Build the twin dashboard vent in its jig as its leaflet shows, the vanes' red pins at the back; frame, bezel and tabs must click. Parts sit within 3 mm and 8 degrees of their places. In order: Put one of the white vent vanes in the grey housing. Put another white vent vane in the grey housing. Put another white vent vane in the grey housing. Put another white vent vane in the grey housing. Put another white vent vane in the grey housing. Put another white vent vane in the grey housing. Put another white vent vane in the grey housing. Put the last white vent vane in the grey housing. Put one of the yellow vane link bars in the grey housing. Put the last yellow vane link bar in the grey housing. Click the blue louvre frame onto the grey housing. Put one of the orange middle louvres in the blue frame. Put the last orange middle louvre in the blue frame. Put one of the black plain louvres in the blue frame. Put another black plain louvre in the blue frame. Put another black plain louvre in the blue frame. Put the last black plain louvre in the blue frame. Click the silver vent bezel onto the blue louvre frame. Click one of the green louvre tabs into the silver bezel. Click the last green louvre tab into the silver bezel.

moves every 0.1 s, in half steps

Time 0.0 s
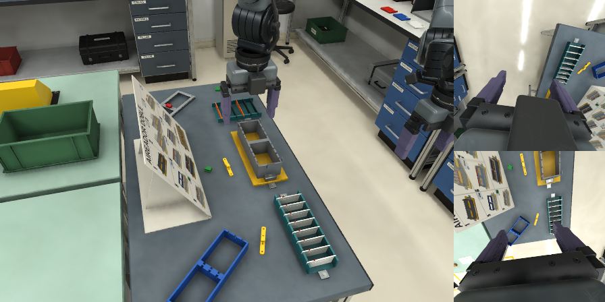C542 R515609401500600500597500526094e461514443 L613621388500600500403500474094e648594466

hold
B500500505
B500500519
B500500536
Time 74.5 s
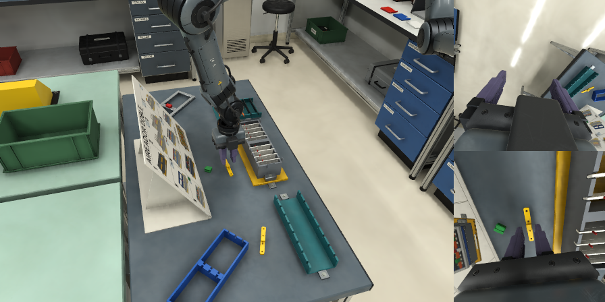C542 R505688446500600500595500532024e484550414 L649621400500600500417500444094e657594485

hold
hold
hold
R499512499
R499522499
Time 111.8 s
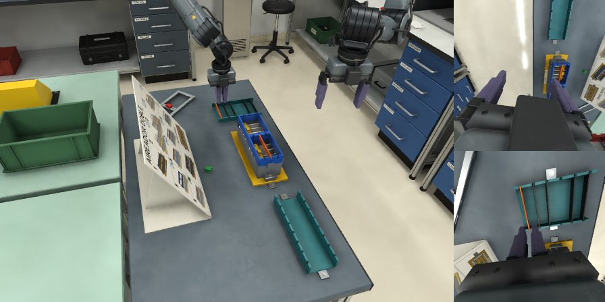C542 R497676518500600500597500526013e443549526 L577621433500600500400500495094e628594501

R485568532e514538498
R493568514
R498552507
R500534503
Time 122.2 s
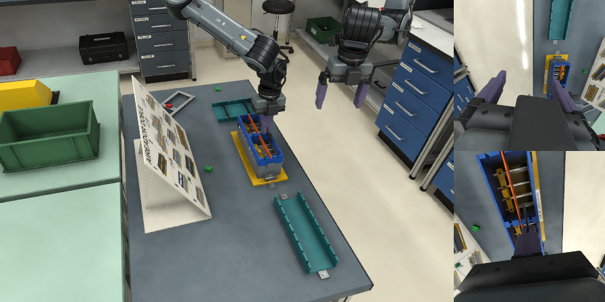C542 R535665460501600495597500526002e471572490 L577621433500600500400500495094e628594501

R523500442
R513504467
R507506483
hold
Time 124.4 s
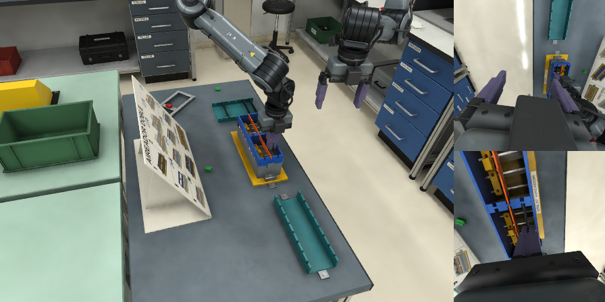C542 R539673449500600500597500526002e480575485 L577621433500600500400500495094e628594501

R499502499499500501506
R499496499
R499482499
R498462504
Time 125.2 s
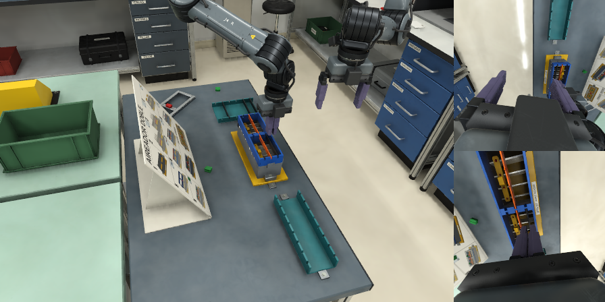C542 R538661455500600499597501526006e474570484 L577621433500600500400500495094e628595501

R483504584501500499500
R481516597
R481518599
R481518599
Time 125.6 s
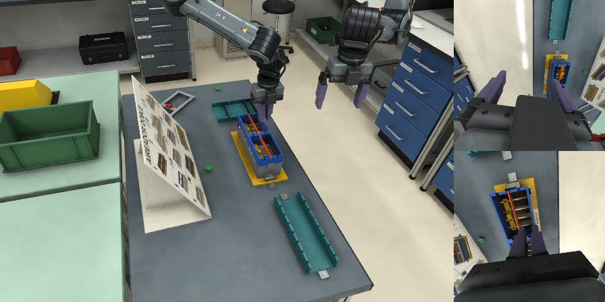C542 R534663476500600500597500526014e466570494 L577621433500600500400500495094e628594501

R480518598
R480518598
R481518597
R481518597
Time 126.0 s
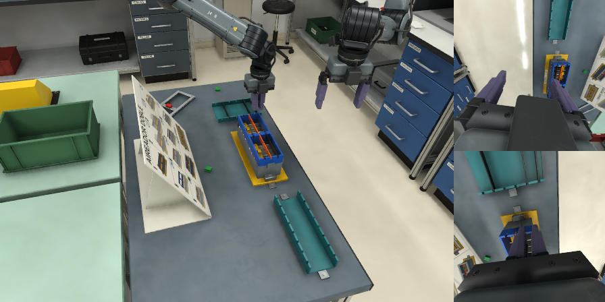C542 R530667495500600500597500526014e459569505 L577621433500600500400500495094e628594501

R480518598
R480520598
R481526597
R483536584
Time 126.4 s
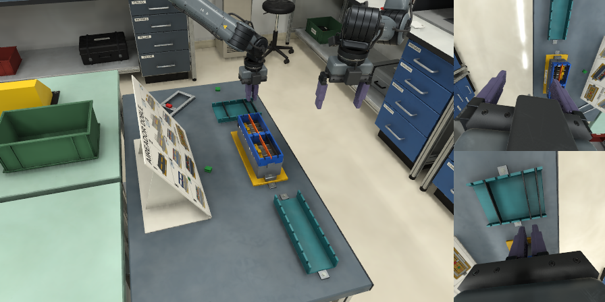C542 R526672519500600500597500526014e453567517 L577621433500600500400500495094e628594501

R486552566
R492564542e514524509
R497568524e523532499
R501560507
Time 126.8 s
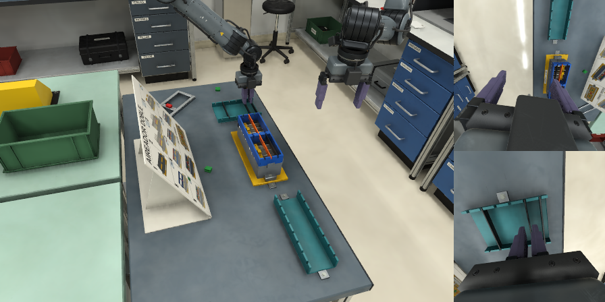C542 R523683530500600500597500526014e455572520 L577621433500600500400500495094e628594501

R501542501
R500524500
hold
hold
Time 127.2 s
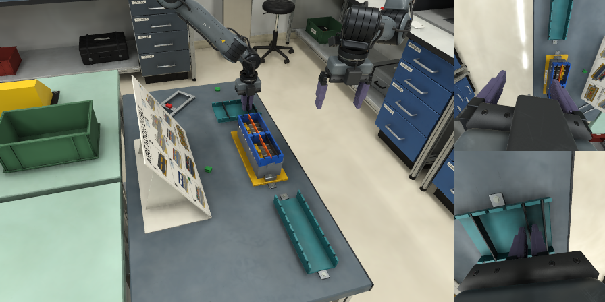C542 R523692530500600500597500526014e458575520 L577621433500600500400500495094e628594501

hold
R500500500500500500486
hold
hold
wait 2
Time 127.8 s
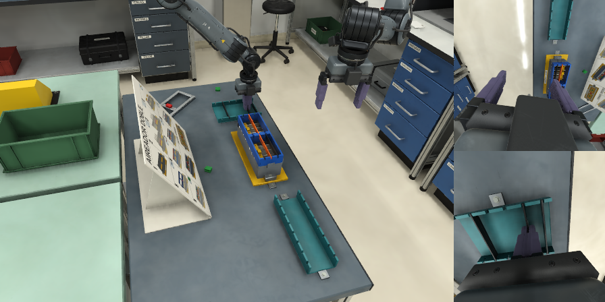C542 R524691530500600500597500526003e458575520 L577621433500600500400500495094e628594501

hold
R499492499
R500478500
R500456500
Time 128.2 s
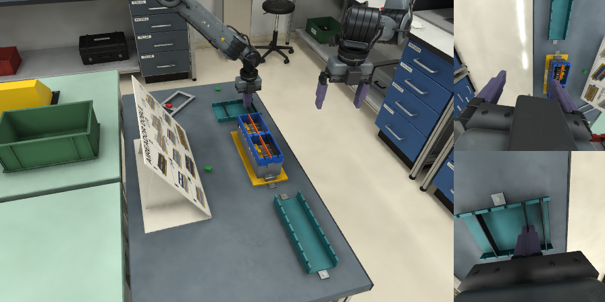C542 R524688530500600500597500526002e457574520 L577621433500600500400500495094e628594501

R499430499
R499416490
R502416475e474456491
R504432451e486470481
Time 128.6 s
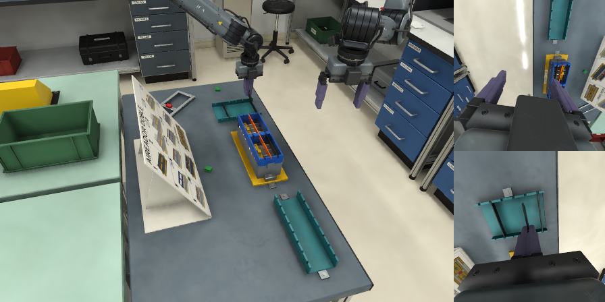C542 R524670527500600500597500526002e451565520 L577621433500600500400500495094e628594501

R505454424499500499500e499484472
R506476407
R508490397497500500500
R509498393
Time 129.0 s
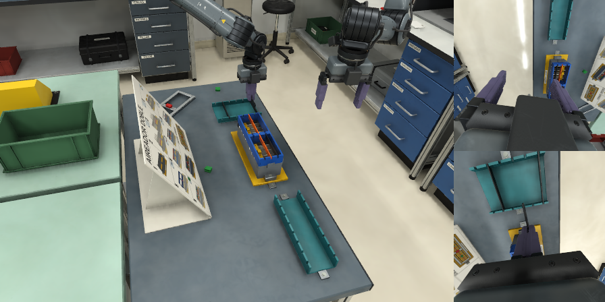C542 R525666506501600498597499526002e452563513 L577621433500600500400500495094e628594501

R507500393
R507500393499500501500
R507498393497500500500e527506452
R508498394e527502452
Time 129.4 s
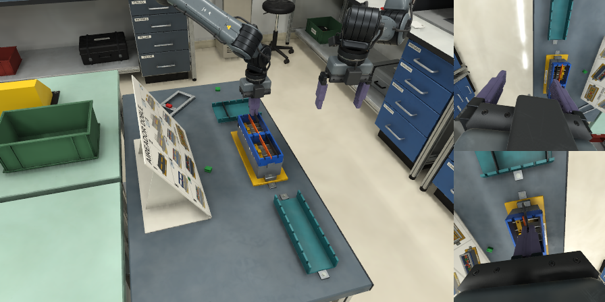C542 R527665482501600497597500526002e458566503 L577621433500600500400500495094e628594501

R508498391497500500500e528504454
R508500391
R508500394497498500500
R508498400
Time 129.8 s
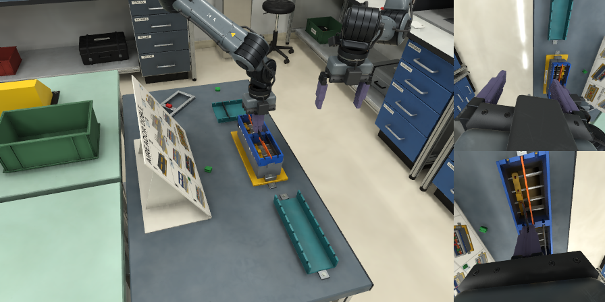C542 R528665458502600495596500527002e465567493 L577621433500600500400500495094e628594501

R507498414497500500500
R504500438
R502506463
R500506482
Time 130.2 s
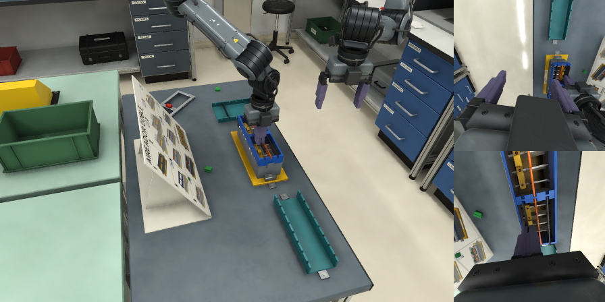C542 R529666446502600495596500527002e470568487 L577621433500600500400500495094e628594501

hold
R500500500
hold
hold
R500512500
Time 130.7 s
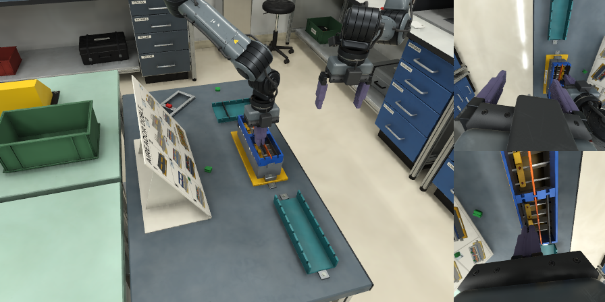C542 R529666446502600494596500527002e470568487 L577621433500600500400500495094e628594501

R500524500499502501500
R501522501
R501514501
R498508504
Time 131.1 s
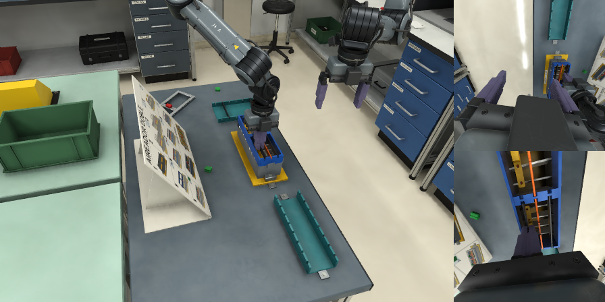C542 R529670446501600494597501526002e472570488 L577621433500600500400500495094e628594501

R498506507503500500500
R498506507507500502500
R501508504510500502500
R500510503507500502500
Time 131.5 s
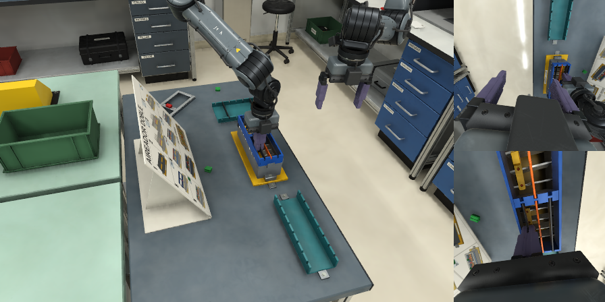C542 R529672447500600499597500526002e473571486 L577621433500600500400500495094e628594501

R500510500
R501508499
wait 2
R500502500500500500510
R500502500500500500506
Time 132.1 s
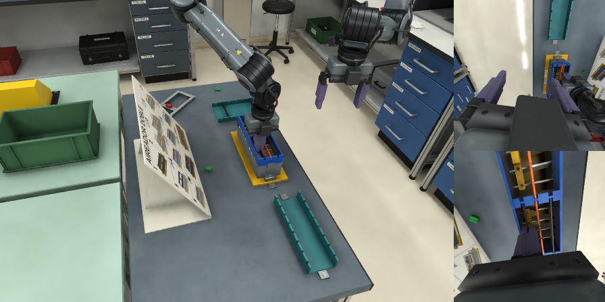C542 R529673446500600500597501526002e475571486 L577621433500600500400500495094e628594501

R500500500
R500488500
R500472500e490484495
R496454504e480476496
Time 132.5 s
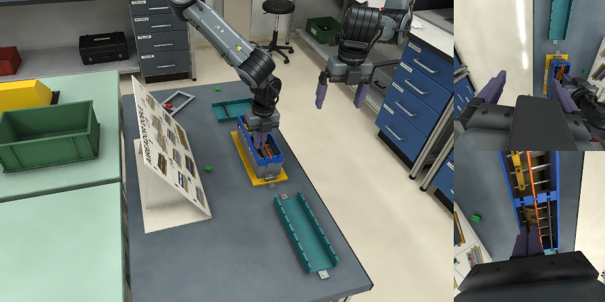C542 R529670447500600500597500526006e474570485 L577621433500600500400500495094e628594501

R492446518500500500508
R488456537
R481474554
R473496575
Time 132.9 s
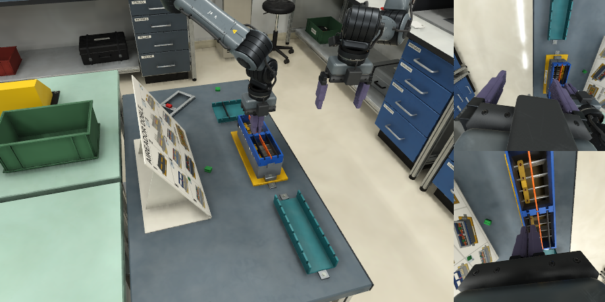C542 R526660456500600499597501526008e467566489 L577621433500600500400500495094e628595501

R469512589
R467518596
R469518594
R467518593
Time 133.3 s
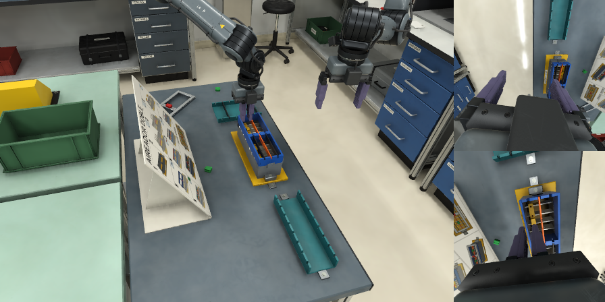C542 R519664477499600499597501526014e457563501 L577621433500600500400500495094e628595501

R466518594
R466518594e463470552
R466518594e467466548
R467518593
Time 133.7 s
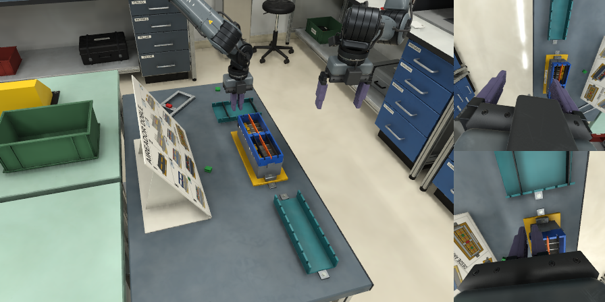C542 R512668495499600499597501526014e449557513 L577621433500600500400500495094e628594501

R469520594
R467522593500500497500
R469528589
R474544573
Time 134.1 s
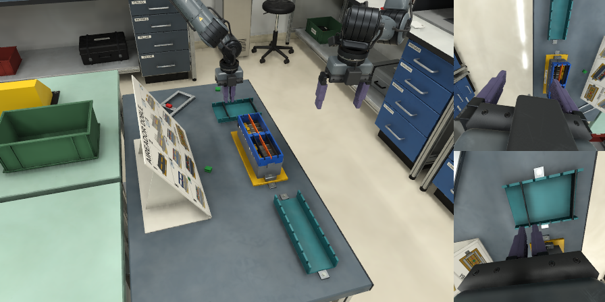C542 R504674518500600500597500526014e444552523 L577621433500600500400500495094e628594501

R482560556
R491568532
R495566515
R498552504
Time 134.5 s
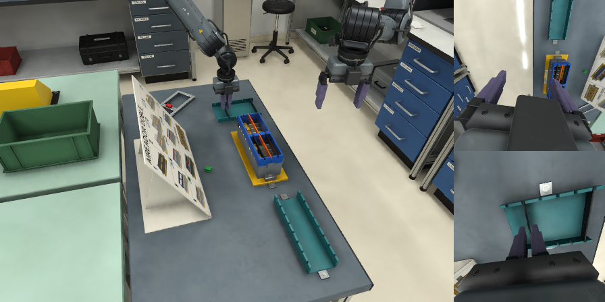C542 R502689525501600500597500526014e447560525 L577621433500600500400500495094e628594501

R500534500
R500516497
hold
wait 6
R499500499500500500486
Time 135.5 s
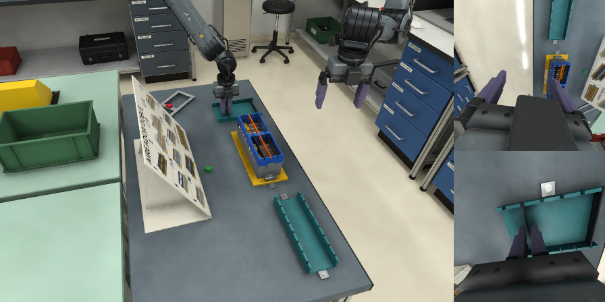C542 R502692524501600500597500526014e449563525 L577621433500600500400500495094e628594501

hold
hold
hold
hold
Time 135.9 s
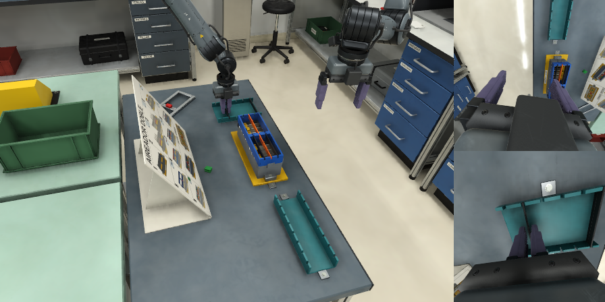C542 R502692524501600500597500526005e449563525 L577621433500600500400500495094e628594501

hold
R500492500
R500478500
R501458499e486472493
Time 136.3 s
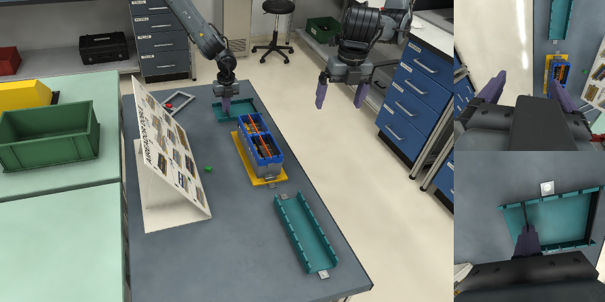C542 R502689524501600500597500526002e448561525 L577621433500600500400500495094e628594501

R505436493
R513424481
R522424465501500501500
R536438447503500500500
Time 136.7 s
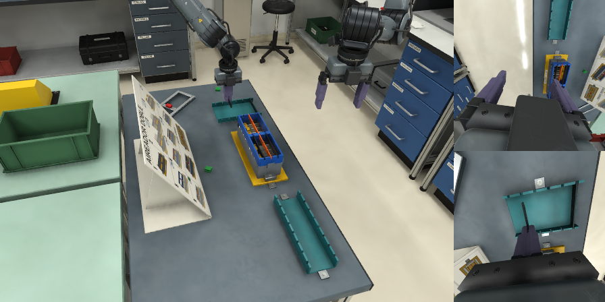C542 R505674520500600500597500526002e444552524 L577621433500600500400500495094e628594501

R547454429504498502500
R552466420
R553472415504500502500
R555476417
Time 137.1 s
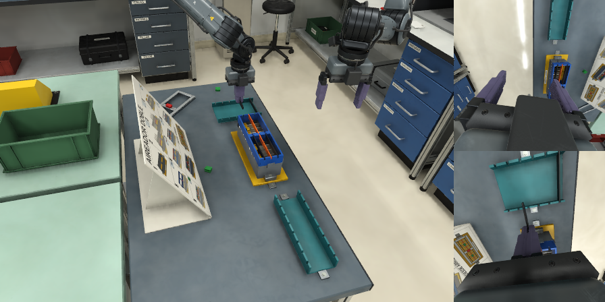C542 R516665503500600502596500526002e449558514 L577621433500600500400500495094e628594501

R555476417504500502500e550544427
R553478421504500502500e554536425
R546480425503500503500
R538494440503500503500
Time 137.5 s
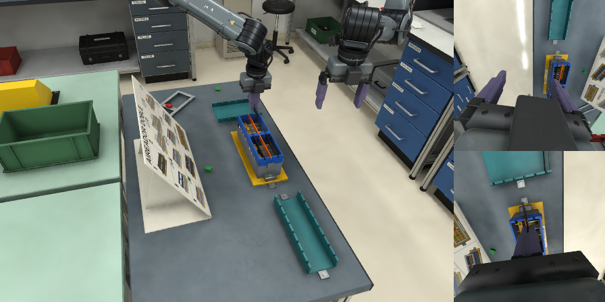C542 R527660485499600504596500526002e460566499 L577621433500600500400500495094e628594501

R530514455
R519526473
R508528488
R503522497
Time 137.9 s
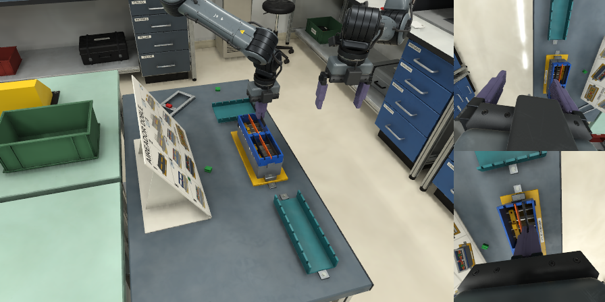C542 R531664478498600505597500526002e466571495 L577621433500600500400500495094e628594501

R500512500
hold
hold
hold
hold
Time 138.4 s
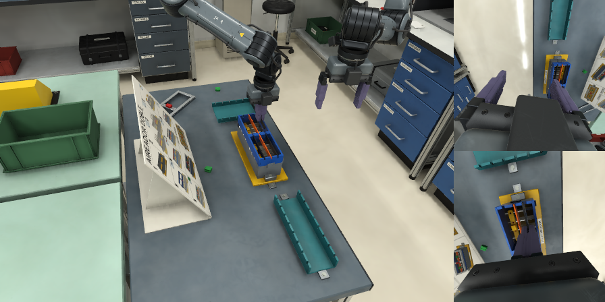C542 R531666478498600505597501526002e466571495 L577621433500600500400500495094e628595501

R501510501
R501522501503500500500
R501522501
R501514499
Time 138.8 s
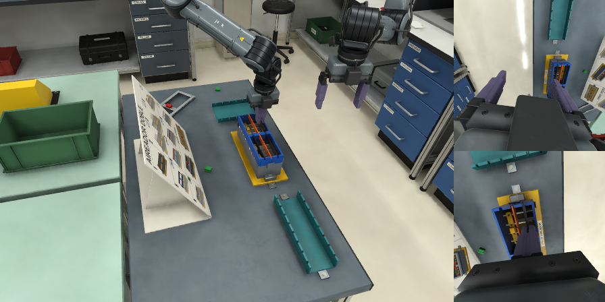C542 R532670479498600506597500526002e468573495 L577621433500600500400500495094e628595501

R500508494497500500500
R502506490496500498500
R502506493493500498500
R500506497490500498500
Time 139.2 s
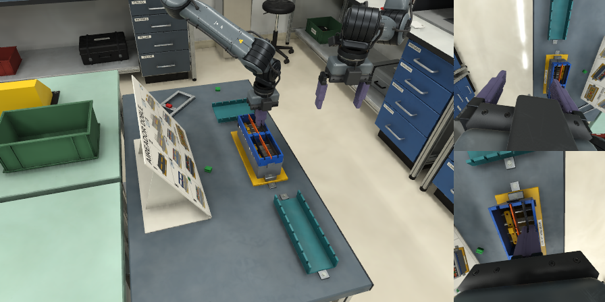C542 R532671478499600503596500526002e467573496 L577621433500600500400500495094e628594501

R499508499493500498500
R499510501
hold
hold
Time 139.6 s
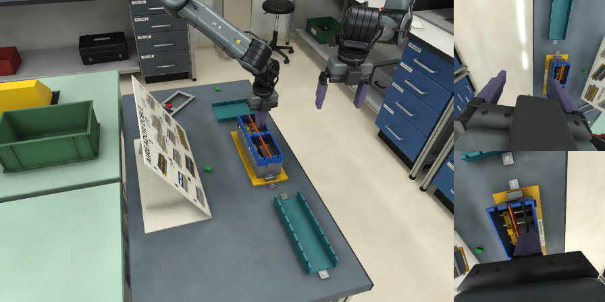C542 R532673478500600500597500526002e466573498 L577621433500600500400500495094e628595501

hold
hold
R499502501500500500510
R499502501500500500506
R499492501
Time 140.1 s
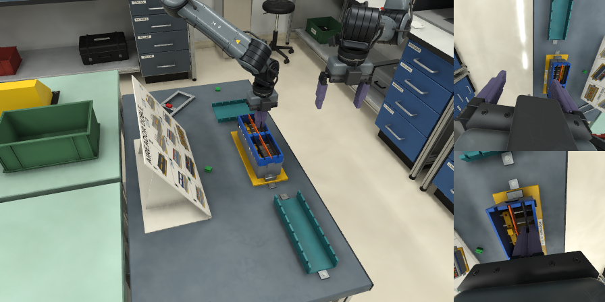C542 R532673478500600500597500526005e466573498 L577621433500600500400500495094e628595501

R499478501
R505462506
R502450514500500500508
R499458533
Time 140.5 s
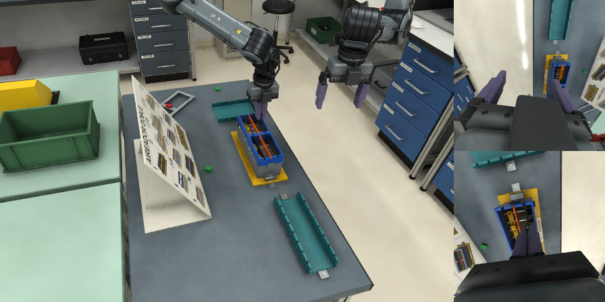C542 R532664480500600500597500526006e464571498 L577621433500600500400500495094e628595501

R499482554
R500508575e486500523
R499526589
R497534599
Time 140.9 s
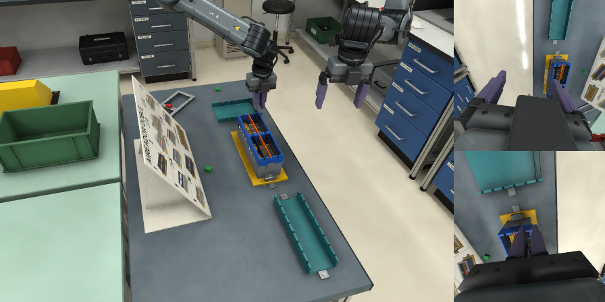C542 R531667497500600500597500526014e461570503 L577621433500600500400500495094e628595501

R498534603
R497534602
R498536600e485500540
R498538595e492502531
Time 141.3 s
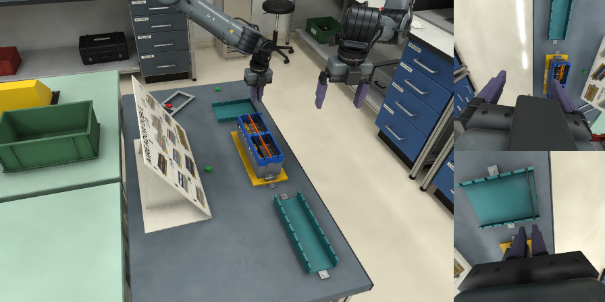C542 R531675520499600500597501526014e457572514 L577621433500600500400500495094e628594501

R499542584e500510524
R497550564500498497500
R501560537
R502558514
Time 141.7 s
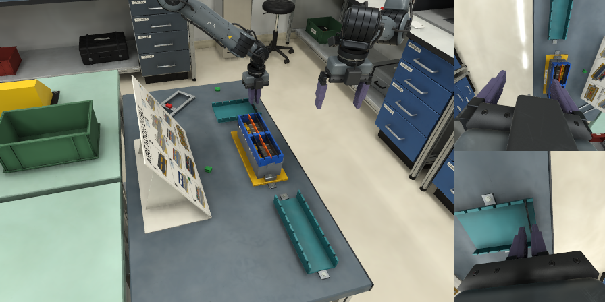C542 R531685532500600500596500527014e459576518 L577621433500600500400500495094e628594501

R501544504
R500526500
R500510500
hold
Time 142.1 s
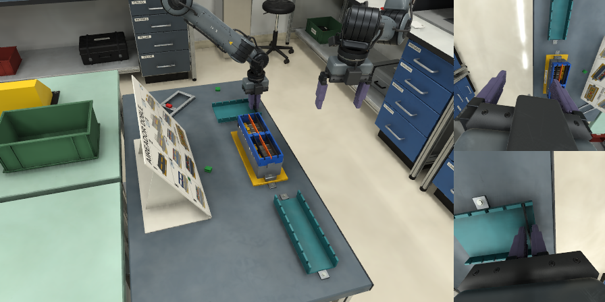C542 R531691532500600500596499527014e462579518 L577621433500600500400500495094e628594501

hold
hold
R501500499500500500486
hold
hold
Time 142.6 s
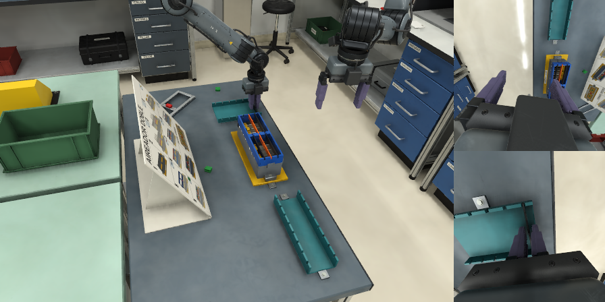C542 R531691532500600500596499527011e462579518 L577621433500600500400500495094e628594501

hold
hold
hold
R500492500
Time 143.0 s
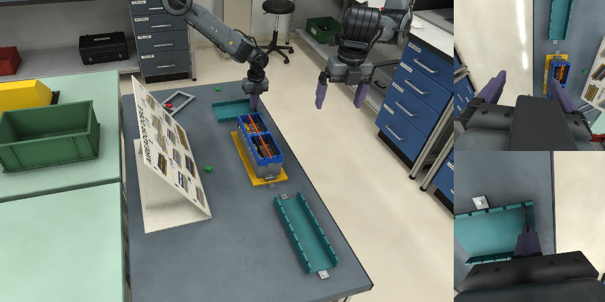C542 R531691532500600500596500527002e462579518 L577621433500600500400500495094e628594501

R500478500500500500500
R500456497e483480493
R498434491
R494422476
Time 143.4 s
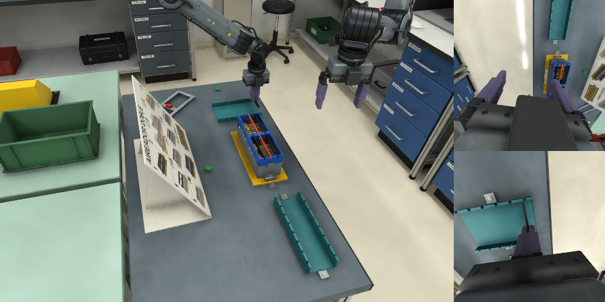C542 R531680531501600500596499527002e458574517 L577621433500600500400500495094e628595501

R492424454501500501500
R490438431
R484456413504500502500e499484469
R481468402e507488457
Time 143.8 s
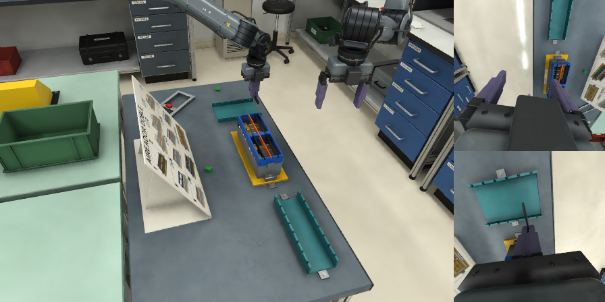C542 R529668518500600501596499527002e454568514 L577621433500600500400500495094e628595501

R479474398503502503500e510488454
R481476400503502503500
R484476400504500502500
R484478400504500502500
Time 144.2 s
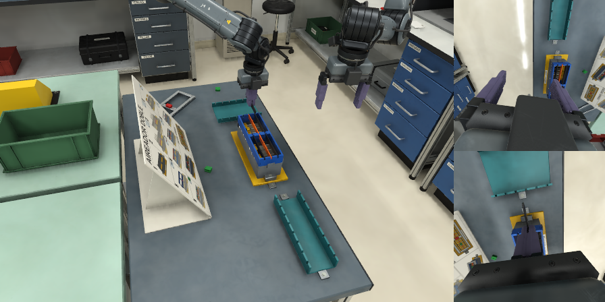C542 R524662495499600504596500526002e456565505 L577621433500600500400500495094e628594501

R485480407
R488492423501500501500
R491512444
R495526464
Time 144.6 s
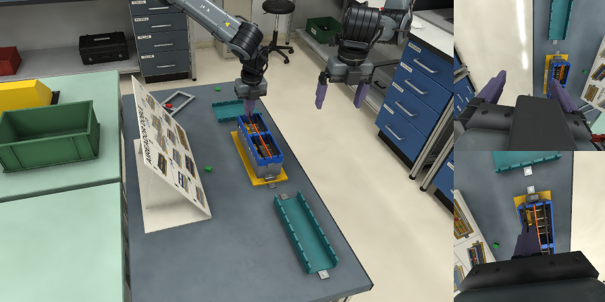C542 R521661478498600506597500526002e459564499 L577621433500600500400500495094e628594501

R498532483500500500500
R499524496
R500510500
hold
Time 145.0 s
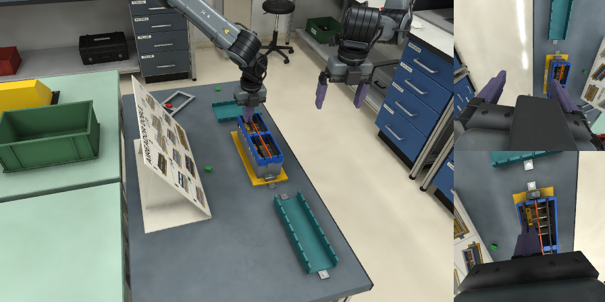C542 R521666476498600506597500526002e460566499 L577621433500600500400500495094e628594501

R500500500
hold
R500506500
R500518500
R500522500501500501500
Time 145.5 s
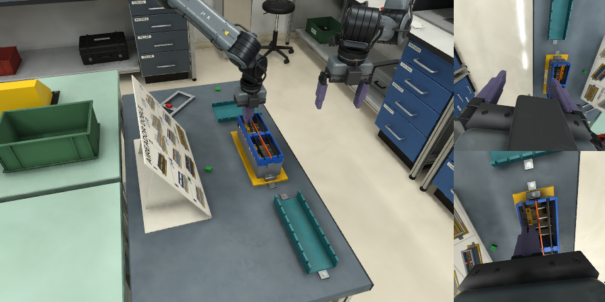C542 R521667476498600506597500526002e461567499 L577621433500600500400500495094e628594501

R500516500
R502510496
R503508495497500500500
R502508493495500497500
